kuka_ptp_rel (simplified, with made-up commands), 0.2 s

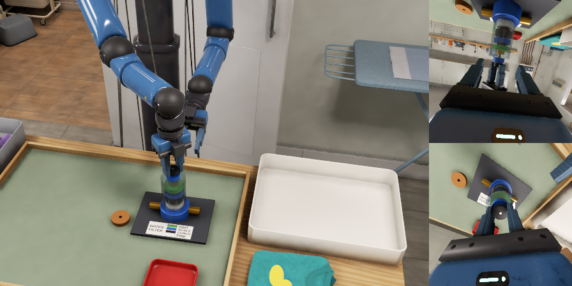R joints -32 45 55 0 -100 0, 588 105 198, 0 0 -100, -53 85 0, 30. L joints -12 -25 117 1 -21 -1, 478 130 186, 92 -20 -34, 21 98 -1, 70. Torso joints 832. Base. Camera 1611 207 1134, -77 1 -64, 0 100 1

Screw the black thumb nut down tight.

R: PTP_REL {A1 -0.02, A2 -0.10, A3 0.19, A4 0.00, A5 -0.04, A6 24.26}
R: GRIP(0.8)
